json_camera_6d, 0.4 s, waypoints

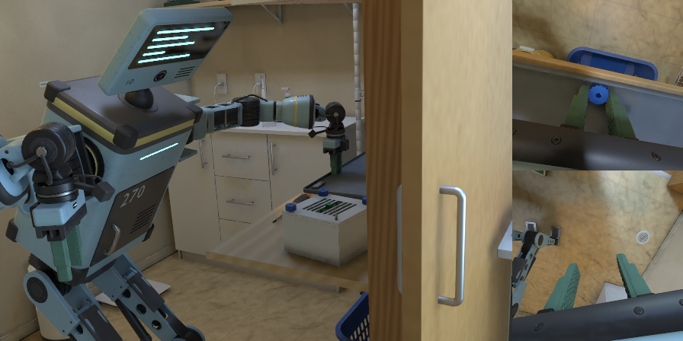R -313 161 924, 7 96 26, 0 26 -97, 50. L 287 -1 1951, 6 96 26, 55 -25 80, 24. Base. Camera 542, -7 -96 -26
{"right": {"position": [-0.313, 0.161, 0.924], "rotation": [0.997, -0.070, -0.023, -0.004, 0.258, -0.966], "gripper": 0.050}, "left": {"position": [0.287, -0.001, 1.951], "rotation": [-0.836, -0.091, 0.542, 0.546, -0.252, 0.799], "gripper": 0.024}, "base": [0.000, 0.000, 0.000]}

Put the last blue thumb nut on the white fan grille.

{"right": {"position": [-0.314, 0.161, 0.924], "rotation": [0.997, -0.075, -0.014, 0.006, 0.263, -0.965], "gripper": 0.050}, "left": {"position": [0.282, -0.010, 1.938], "rotation": [-0.835, -0.090, 0.544, 0.547, -0.255, 0.797], "gripper": 0.000}, "base": [0.000, 0.000, 0.001]}
